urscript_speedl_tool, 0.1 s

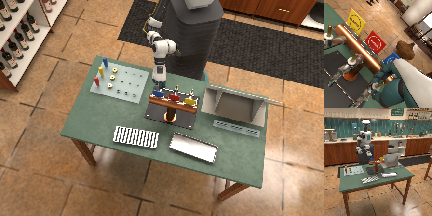R 77 1321 825, 2 100 -4, 2 -4 -100, 13, tips 15 33 124, 24 60 125, 7 61 125, -10 43 57, -22 41 52. Base. Camera 1552, 5 89 45, 100 -6 0

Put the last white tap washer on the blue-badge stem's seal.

speedl(in_tool([0.000, 0.000, 0.000, 0.00, 0.00, 0.00]), a=5)
rq_move(254)
set_thumb([-0.004, -0.036, 0.014])
set_index([0.004, 0.015, 0.006])
set_middle([0.000, 0.014, 0.008])
set_ring([0.000, 0.000, 0.000])
set_little([0.000, 0.000, 0.000])
set_base([0.000, 0.000, 0.00])
